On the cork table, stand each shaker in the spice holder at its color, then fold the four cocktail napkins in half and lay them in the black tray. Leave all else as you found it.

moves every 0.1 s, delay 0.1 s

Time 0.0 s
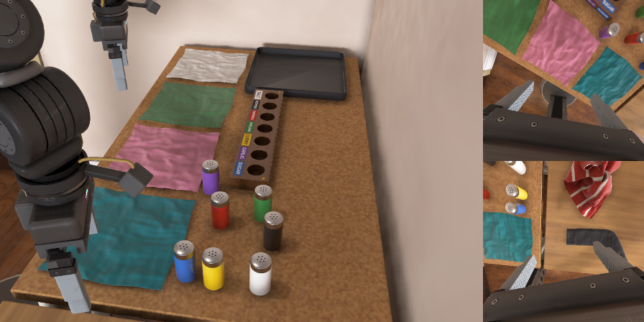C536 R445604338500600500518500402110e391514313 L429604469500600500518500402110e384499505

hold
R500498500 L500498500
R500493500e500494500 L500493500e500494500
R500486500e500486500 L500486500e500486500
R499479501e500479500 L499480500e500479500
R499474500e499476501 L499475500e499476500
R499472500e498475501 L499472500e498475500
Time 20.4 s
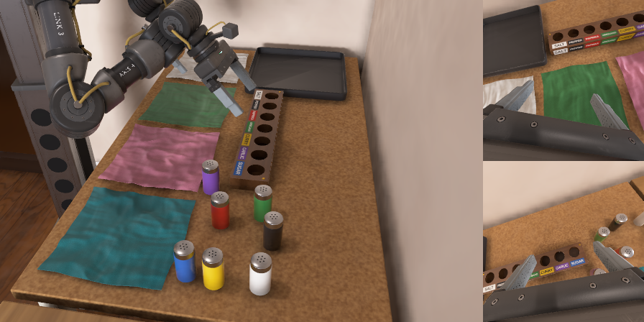C536 R496615458561577481471500404110e411606435 L463633554561578486449525418110e427620631

L500499501 B509499466
R500499501 B507499474
R500500501 B505499481
L499500501 B503499489
R501500501
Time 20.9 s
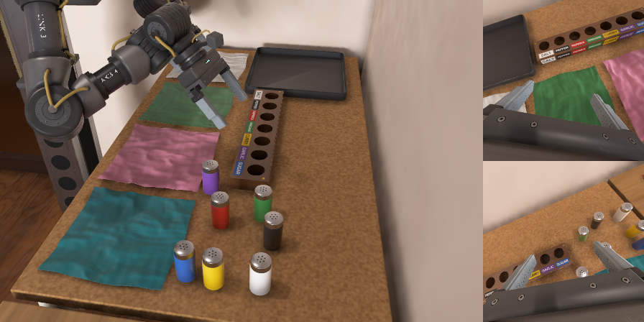C536 R491615448560577476463500407110e404606432 L466633547560578481442525422110e437620627

hold
hold
hold
R500500500
hold
hold
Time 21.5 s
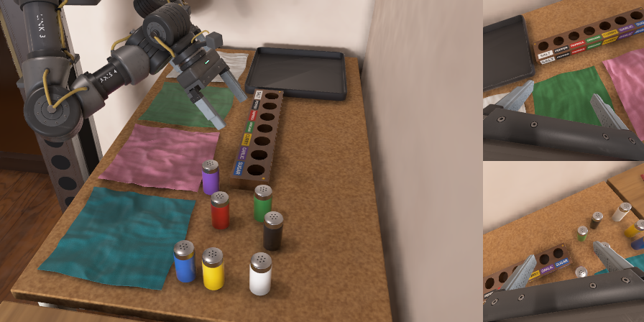C536 R491615448559577476462500407110e404606432 L465633547560578481442525422110e437620627

R500498500 L500498500 B500500500
R500493500e500493500 L500493500e500493500
R500484500e500484500 L500484500e500484500
R500475500e500476499 L500476500e500477500
R499471501e501474498 L499472501e498476499
R499472501e501474498 L499472501e498477498
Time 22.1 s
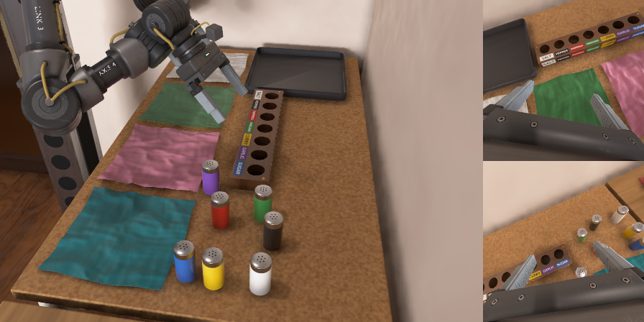C536 R491608448560577476462500407110e404598432 L466626547560578481442525422110e436613626

R500476500e500476500 L500476500e500477500
R500484500e498481504 L500483500e503476502
hold
hold
L500501500
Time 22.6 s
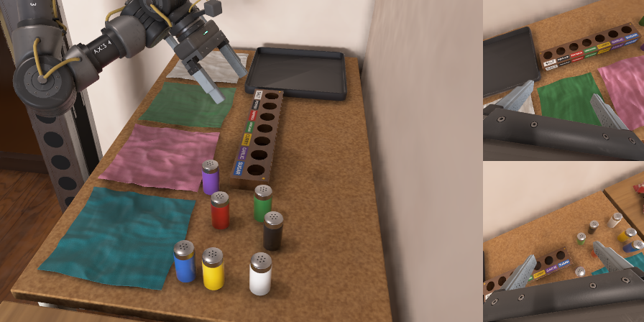C536 R490600448559577476462500407110e403591433 L465618547560578481442525422110e437604627

hold
hold
R498502493500501500500 L500501505498496501500
R496505486500502501460 L500503511496492503460
R494509479501503502460 L500505517494487504460
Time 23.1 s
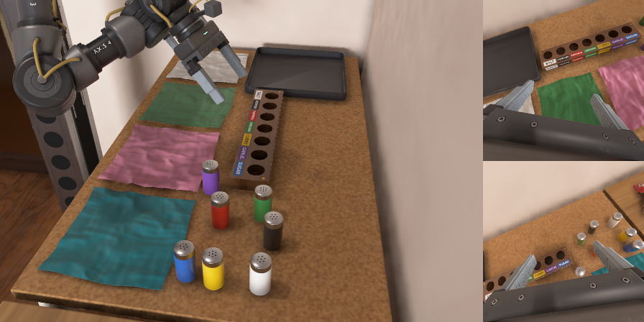C536 R490600446559577476462500408110e403591433 L465619548560578481444524420110e436605628

R492511475501503502460e492514516 L500506521493484505460
R491513472501504502463e491519524 L500506522492482505460
R491513470501504502500e493521529 L499506523492482505460
R491513470501505502500e496519531 L499506523492482505470
R491513470501505502500e500518531 L499506522492482506500
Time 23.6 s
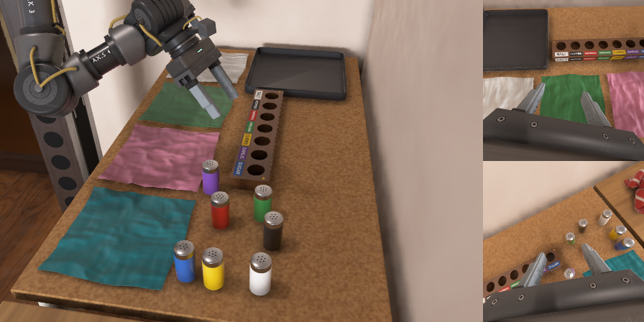C536 R486605434556579475457501410067e400600445 L465621557557581487466509406070e432606636

R491513470500505502500e503516531 L500506522491482506500
R491513470500504502500e508515531 L500507522492482506500
R491513470500504502500e511512530 L499507522492482505500
R491513470501504502500e515510529 L499507522492482505500
R491513470501504502500e517507525 L499506522492482505500
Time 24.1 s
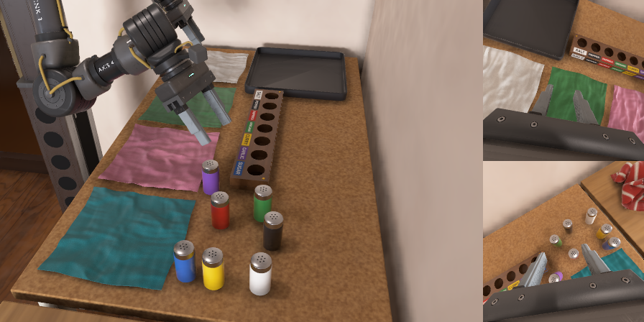C536 R482612420551581472451501413067e404607460 L465625568552585492495494400040e426607643

R491513471501504502500e518503519 L499506522492482505500
R491513471500505502500e518500512 L499506522492482505500
R491513470500505502500e519498508 L499506522492482505500
R491512470501505502500e521497505 L499507522492482506500
R491512471501504502500 L499507521492483506500
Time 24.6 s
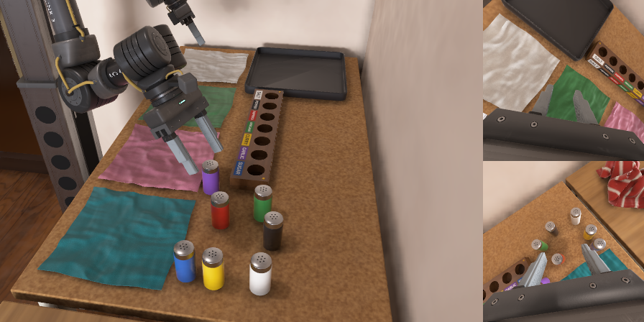C536 R478618406547583470445501416067e414607466 L465628578546589495526481405040e418607651

R491512471501504503500 L499507521492483505500
R491513471501504503500 L499506521492482505500
R491513471501504502500 L499506521492482505500
R491513473501504502500 L499506519492482505500
R492515475500504502500 L499506517492482505500
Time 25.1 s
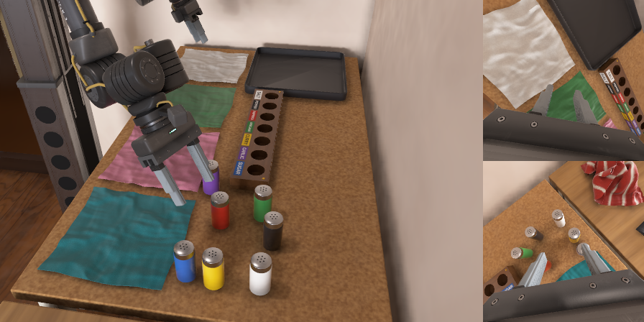C536 R473624392543585469440501420067e427603467 L464631588539592495554473420040e407607655

R492518476500504502500 L499506515492483505500
R494527480500503502500 L499507513494488504500
R495534485500502501500 L500509513497493502500
R498533492 L500508509499497501500
R499525497500501500500 L501506505
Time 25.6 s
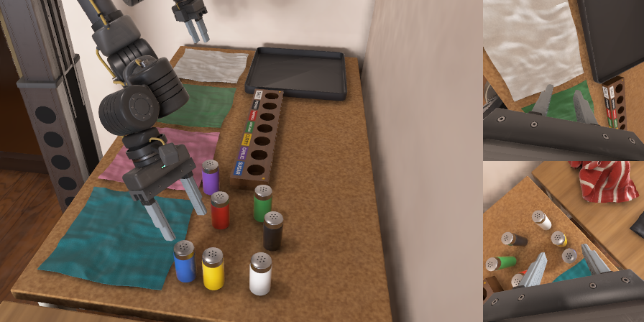C536 R470636382539586468437500423067e443596472 L464634595534594494571470436040e399608656

R500513500 L500503501
R499505500
hold
hold
hold
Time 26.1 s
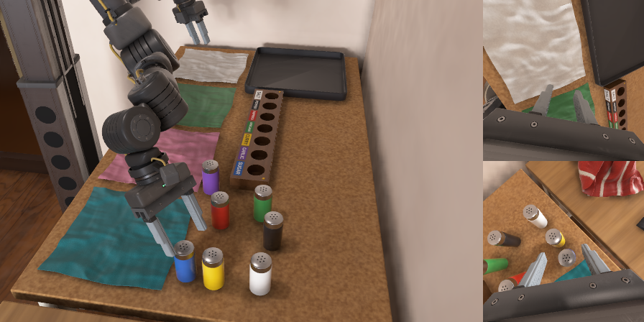C536 R470641382539586468436500423067e445595473 L464636596534594494571470437040e398608656

R500505500
R499511500e507495502
R499517500e510494503
R499520500e509494502
R499522500500500501500e507496502
R499522500
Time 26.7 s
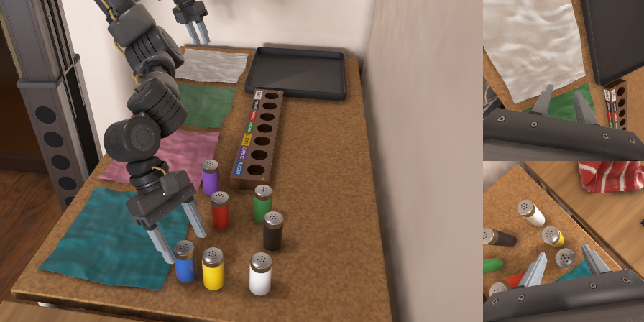C536 R470648382539586468436500423067e449593474 L464636596534594494571470437040e398608656

R499517500
R499512500
hold
hold
R500500500
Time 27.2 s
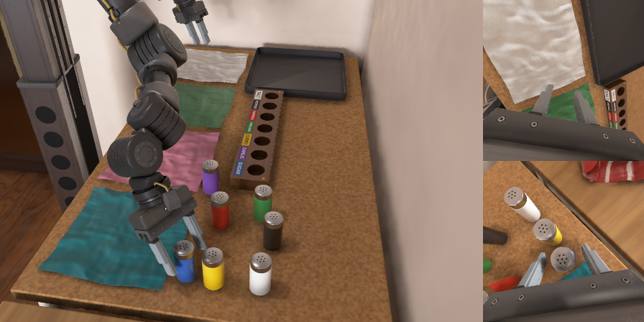C536 R469654382538587468436500423067e449592473 L464635596534594494571470437040e398608656

R500500500500500500495
hold
hold
R500500500500500500495
hold
R500500500500500500495
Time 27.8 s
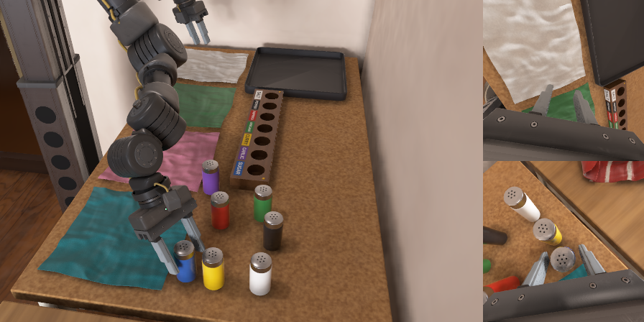C536 R470654382538587468436500423057e449592473 L464635596534594494571470437040e398608656

hold
R500500500500500500495
hold
R500500500500500500495
hold
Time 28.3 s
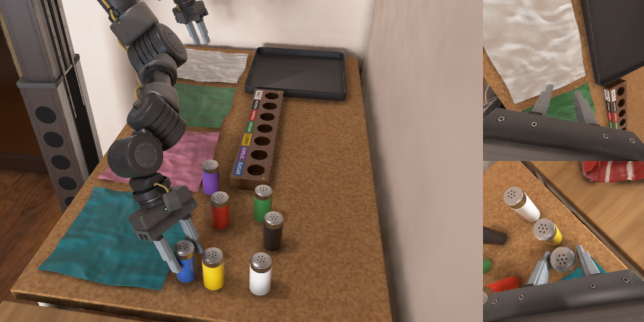C536 R470654382538587468436500423042e449592473 L464635596534594494571470437040e398608656

R500499500500500500495
hold
R500499500500500500495
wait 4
R499489500
R499476500
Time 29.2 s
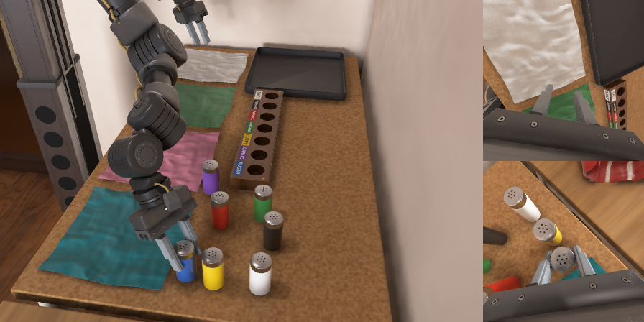C536 R470654382538587468436500423039e449592473 L464635596534594494571470437040e398608656

R499462500
R500453501
R501450503500501500500
R504453508500501499500
R511468521500503499500
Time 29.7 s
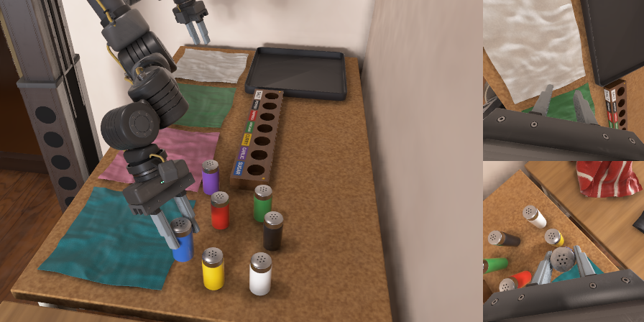C536 R470635382537587467435499424039e438599469 L464636596534594494571470437040e398608656

R518484534500506499500
R522495543500508500500e463517505
R523498546500508500500e456516497
R522499546500508500500e451512481
R522499545500508499500e455503465
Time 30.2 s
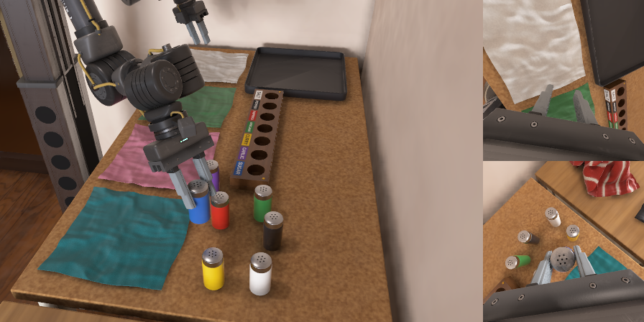C536 R479629399534586463428499431039e418606466 L464636596533594494571470437040e398607656

R522499545501507499500e464492454
R523500546501507499500e476483449
R523500547501507499500e491477450
R522499547501508500500e508473455
R522498546501508500500e522472464
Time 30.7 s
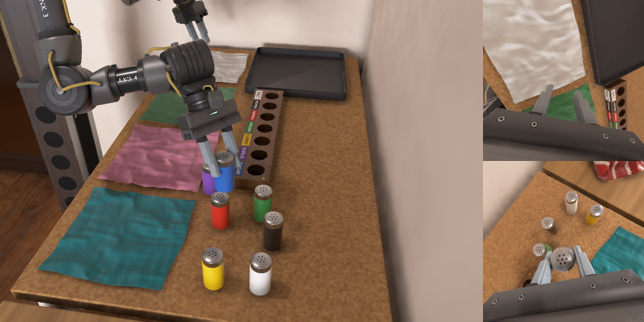C536 R489629421529586459419499441039e409597443 L464636596534594494571470437040e398608656

R522498544501508500500e533474476
R522499545501508499500
R522499544500508499500
R522503543500508500500
R521509540500507500500
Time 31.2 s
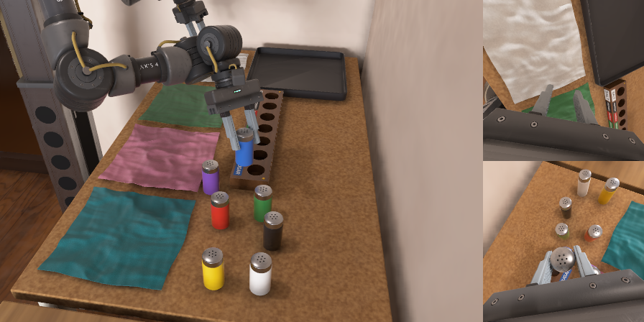C536 R499629442524586455412499452039e425588437 L464635596534594494571470437040e398608656

R515524529501505500500
R507536515
R501536504
R500526500
R500513499
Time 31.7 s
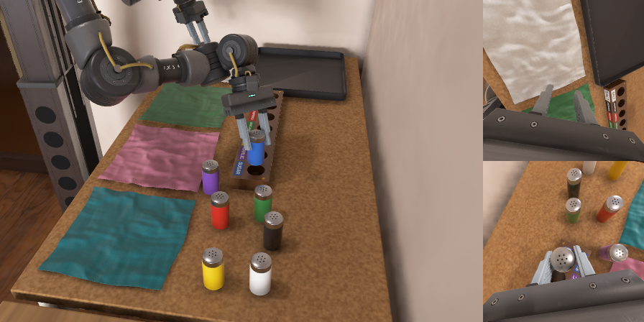C536 R504642452520587455409499458039e428596450 L464636596534594494571470437040e398608656

hold
hold
hold
hold
hold
R500500500
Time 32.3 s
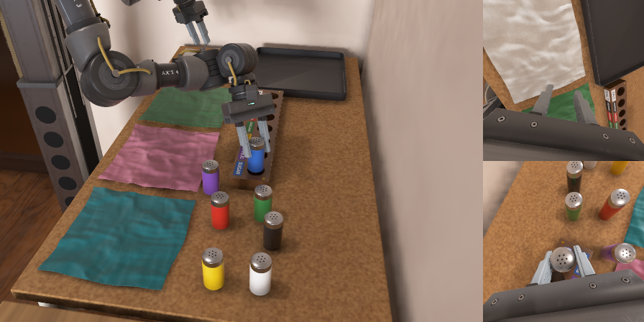C536 R504645452521587455409500458039e427597452 L464635596534594494571470437040e398608656

R500501500
R500503500
R500504500
R500505500
R499506500
R499507500
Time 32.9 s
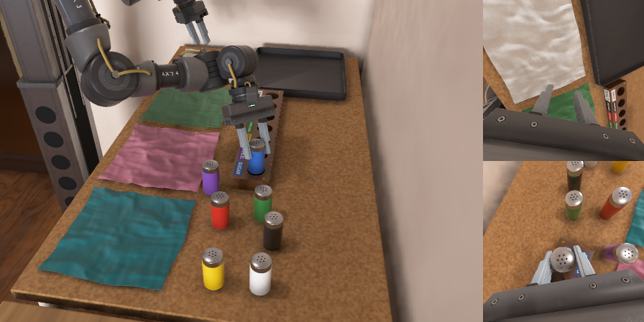C536 R504646452521587455409500458039e426598454 L464635596534594494571470437040e398608656

R500507500
R500506500
R500505500
R500506500
R500506500
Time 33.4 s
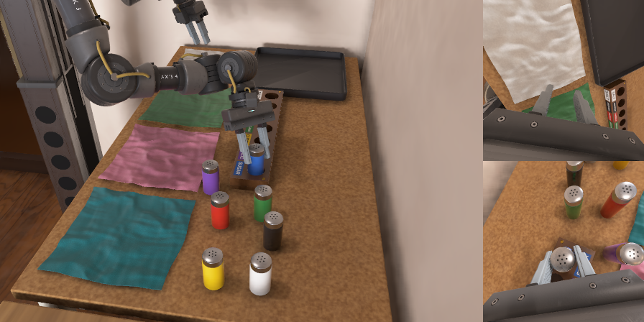C536 R504650452521587455409500458039e425600457 L464636596534594494571470437040e398608656

R500506500
R499506500
R499506501
R500500500
hold
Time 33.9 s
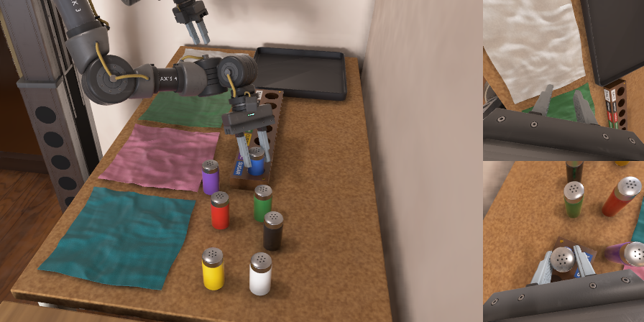C536 R504651452521586454409500458039e424601459 L464635596534594494571470437040e398608656

R500500500
hold
hold
hold
R500500500500500500513
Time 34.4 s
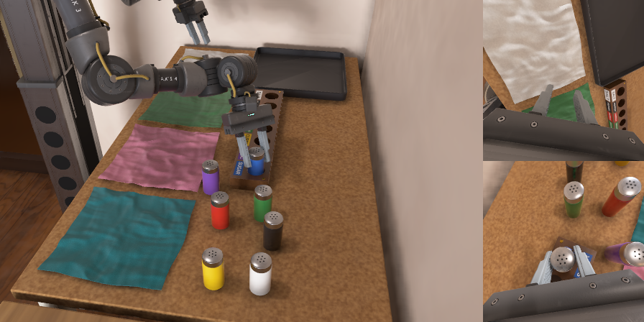C536 R504651452521587455409500458039e424601459 L464636596534594494571470437040e398608656

hold
hold
hold
hold
hold
R500489501
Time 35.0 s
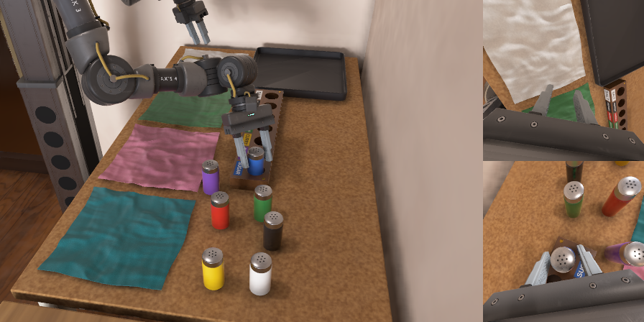C536 R504651452521587455409500458052e424601459 L464635596534594494571470437040e398608656

R500479500
R498467498
R493465497500498500514
R483472494500492500500
R474485492500486500500
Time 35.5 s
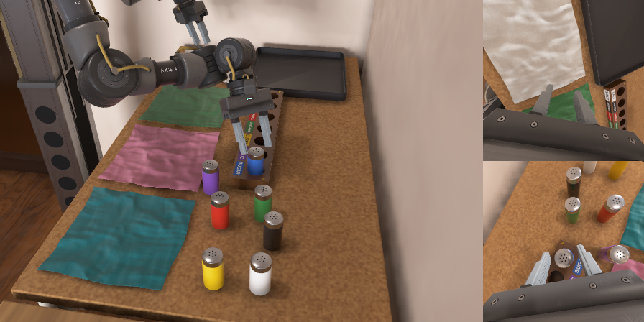C536 R502639451523586455411500454064e426593444 L464636596534594494571470437040e398608656

R466496490500483500500
R464499489500482500500
R463501489500482500500
R466501490500483500500
R473507492500486500500
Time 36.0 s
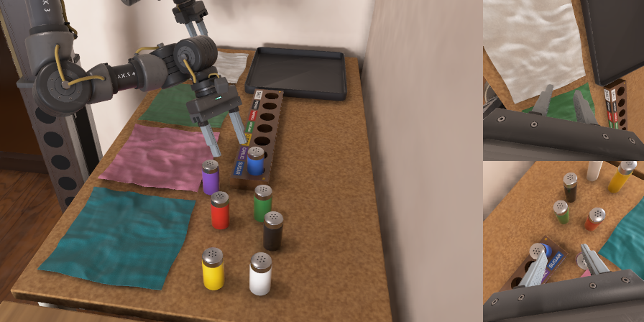C536 R485637446535587465428501430066e401599444 L464635596534594494571470437040e398608656

R480514494499489500500
R485525495499493500500
R491535496e488526614
R495539499e499513591
R499533501e503503553
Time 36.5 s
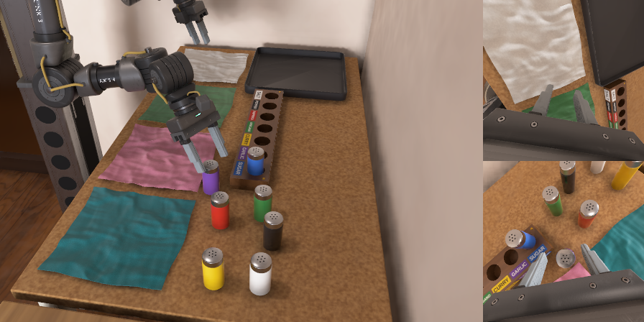C536 R479649444539587468436500423066e390613488 L464636596534594494571470437040e398608656

R500521501e504500527
R501510501e502500511
Re502500503
R501500501500500500500
hold
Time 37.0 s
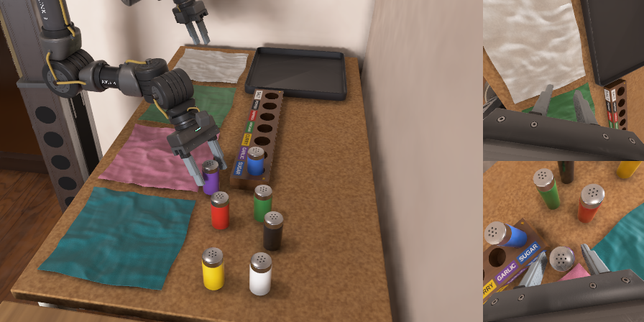C536 R478654444539586468436500423066e390614495 L464636596534594494571470437040e398608656

R501500500500500500495
hold
hold
R500500501500500500495
hold
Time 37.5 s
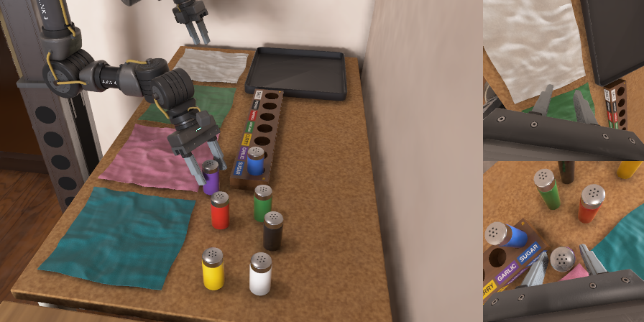C536 R479654444539586468436500423056e390614495 L464635596534594494571470437040e398608656

R500500500500500500495
hold
R500500500500500500495
hold
R500500500500500500495
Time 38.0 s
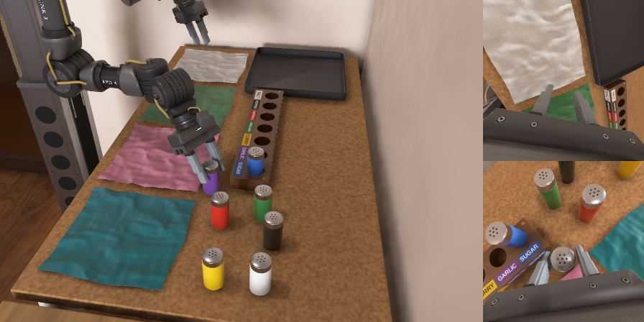C536 R479654444539586468436500423046e390614495 L464635596534594494571470437040e398608656

hold
R500500500500500500495
hold
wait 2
R500500500500500500495
hold
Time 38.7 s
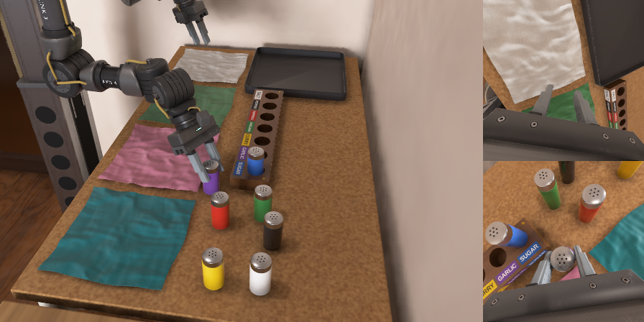C536 R479654444539586468436500423039e390614495 L464635596534594494571470437040e398608656

hold
R500488499
R500476499
R502465500
R504464502
R508467507501501500500e513469383
R515478513501506501500e530458388
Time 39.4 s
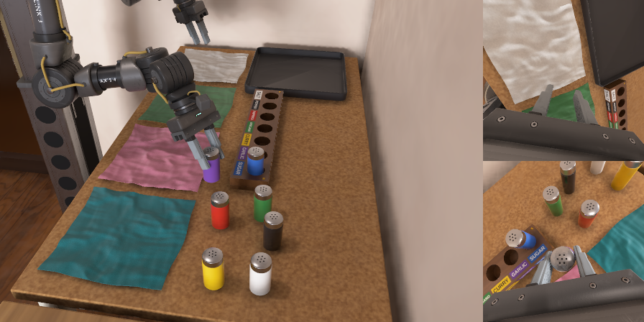C536 R480642444539586467436500423039e391608462 L464636596534594494571470437040e398608656

R520489518501510501500e543457417
R526495523501514501500e555465452
R531497528501515500500
R536497531501517500500
R538498531500517500500
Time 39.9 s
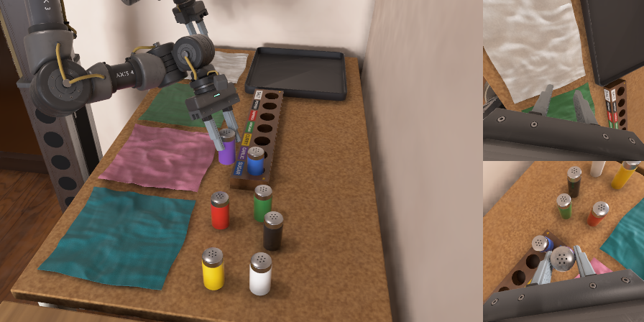C536 R491638454532587461423500437039e416593439 L464635596534594494571470437040e398607656

R537503531500517500500
R534509528500515500500
R525515522501511500500
R514517513
R504514504500502499500
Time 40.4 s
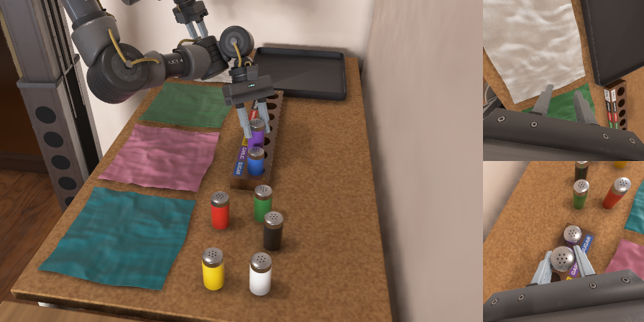C536 R507642466521587455410499457039e434594453 L464636596534594494571470437040e398607656

hold
R500501499
hold
hold
hold
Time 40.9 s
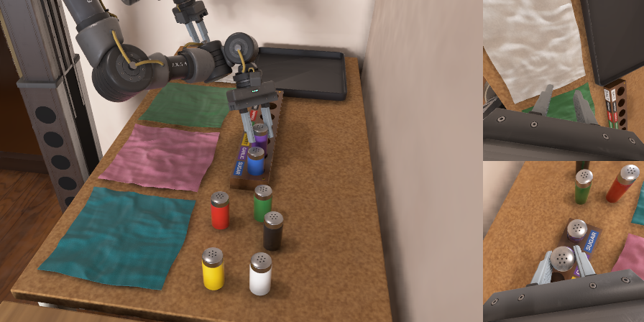C536 R507644467521587455409500458039e434595455 L464635596534594494571470437040e398607656

hold
R499500501
R499501501
R500503502
R500505501
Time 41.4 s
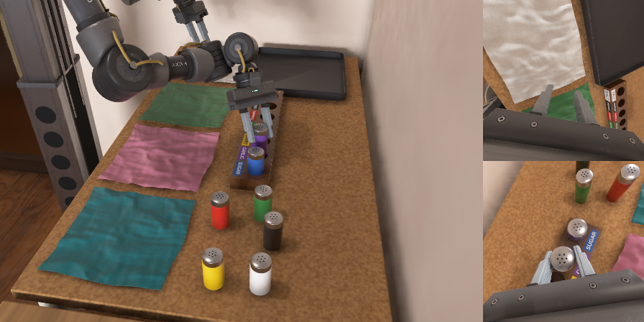C536 R507645467521587455409500458039e433595455 L464635596534594494571470437040e398607656

R500506501
R499506500
R499506500
R500506500
R500506500
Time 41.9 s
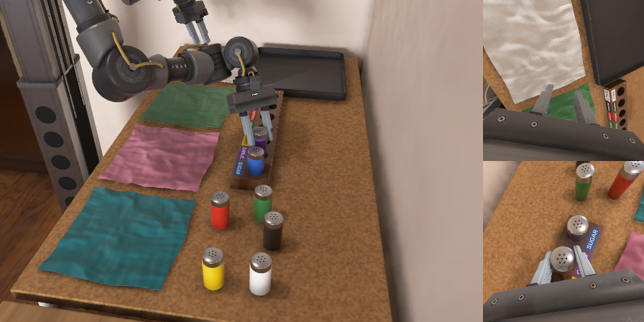C536 R507648467521587455409500458039e432597457 L464635596534594494571470437040e398607656

R500506500
R500506500
R500506500
R500506500
R499506500
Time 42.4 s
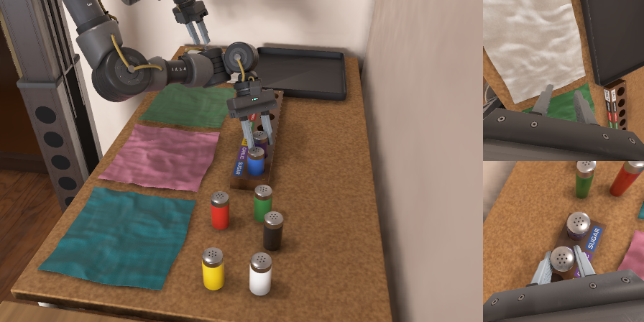C536 R507651467521587455409500458039e431598460 L464636596534594494571470437040e398607656

R500504501
R500500500
hold
hold
hold
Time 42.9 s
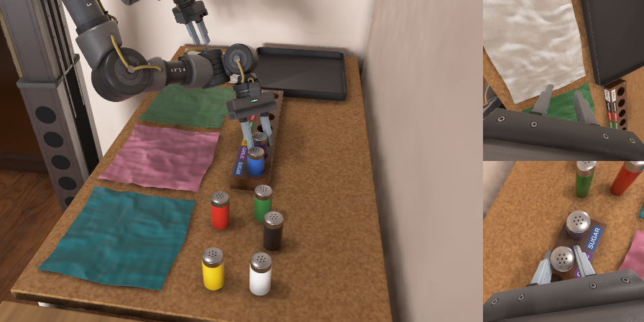C536 R507651467521587455409500458039e431598460 L464636596534594494571470437040e398607656

hold
hold
R500500500500500500513
hold
hold
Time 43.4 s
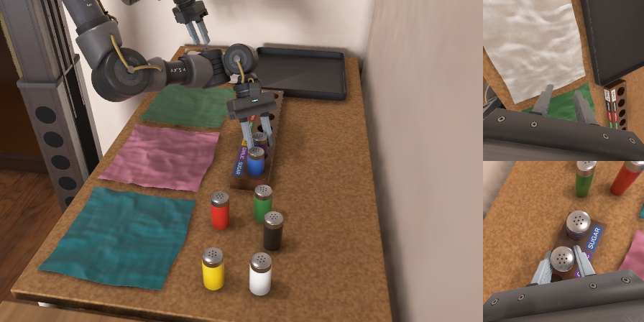C536 R507651467521586454409500458039e431598460 L464635596534594494571470437040e398607656

hold
hold
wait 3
R500489500
R500477500
R499466494
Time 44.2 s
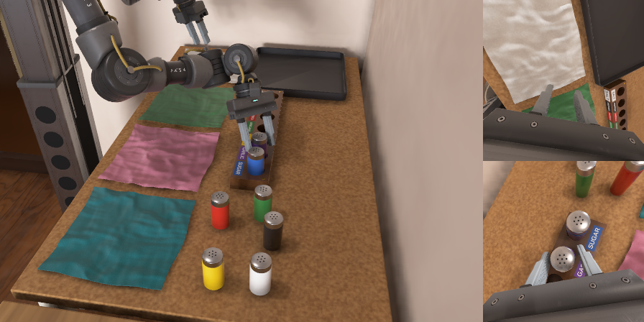C536 R507649467522586455410500457052e432596457 L464636596534594494571470437040e398607656

R497465487501500501500
R493474473501499501500
R490487462500498501500
R486498454500497500500
R487500453500497500514
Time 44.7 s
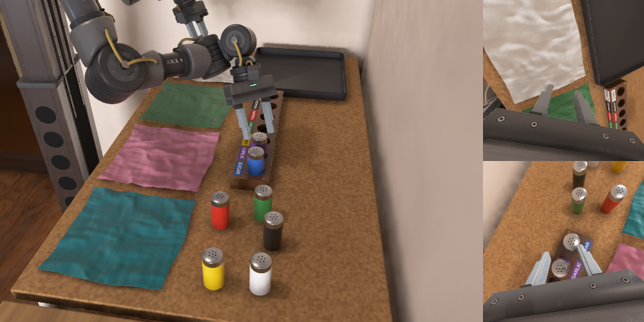C536 R504637457522587456410500456052e427593446 L464636596534594494571470437040e398607656

R487500453500497500500
R488500454
R488500455499498500500
R488500454499498500500
R488500454499497500500
